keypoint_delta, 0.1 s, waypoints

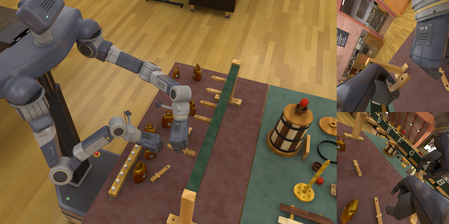R -58 1082 736, 16 99 1, 99 -16 3, 18, tips 15 24 125, 15 70 126, 6 44 74, -10 40 66, -21 39 60. L 56 997 681, 29 95 -11, 36 0 93, 6, tips 16 -31 125, 16 -61 126, 7 -44 66, -10 -42 59, -22 -41 54. Base. Camera 1256, 0 75 66, 100 0 0

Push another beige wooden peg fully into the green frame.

R515492494495500501504498501t500500500i500500500m500501501r500500500l500500500 L508503498499499492503499504t501496499i501505499m500500501r500500500l500500500 B500500500
